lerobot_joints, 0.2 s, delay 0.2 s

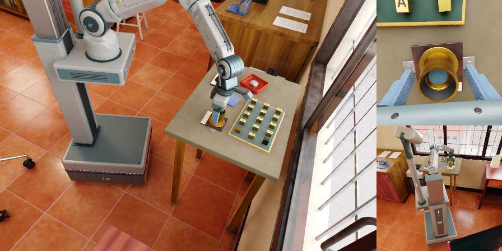R joints 11 56 -37 77 36 59 150, 589 -324 846, 1 0 -100, -41 -91 0, 76. Torso joints 489. Base. Camera 417 -1014 1516, 6 68 -73, 100 2 9
{"j1.pos": 10.5, "j2.pos": 56.3, "j3.pos": -37.0, "j4.pos": 76.7, "j5.pos": 36.2, "j6.pos": 58.6, "j7.pos": 150.3, "grip.pos": 69, "t1.pos": 489.1, "forward.pos": 0.0, "left.pos": 0.0, "turn_left.pos": 0.0}

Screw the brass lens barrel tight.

{"j1.pos": 10.4, "j2.pos": 55.9, "j3.pos": -37.2, "j4.pos": 76.6, "j5.pos": 36.2, "j6.pos": 59.4, "j7.pos": 151.0, "grip.pos": 69, "t1.pos": 489.1, "forward.pos": -0.1, "left.pos": 0.0, "turn_left.pos": 0.0}
